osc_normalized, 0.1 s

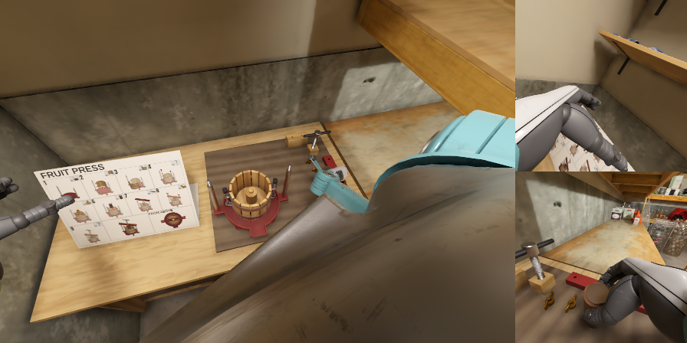R 282 -569 84, 51 -25 -82, -44 -90 0, 47, tips 15 14 124, 21 74 126, 4 77 125. L 433 120 490, 55 -77 -32, -81 -59 1, 96, tips 15 12 123, 21 -106 124, 4 -106 125. Base. Head -39 55. Camera 71 -46 801, 44 -36 -82, -63 -77 0

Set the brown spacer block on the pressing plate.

[0.004, 0.005, 0.051, 0.000, 0.000, 0.000, 0.40, 0.002, 0.024, -0.005, 0.000, -0.017, -0.002, 0.000, -0.007, -0.003, 0.000, 0.000, 0.000, 0.000, 0.000, 0.000, -1.00, 0.000, 0.000, 0.000, 0.000, 0.000, 0.000, 0.000, 0.000, 0.000, 0.000, 0.000, 0.000, 0.000, 0.000]
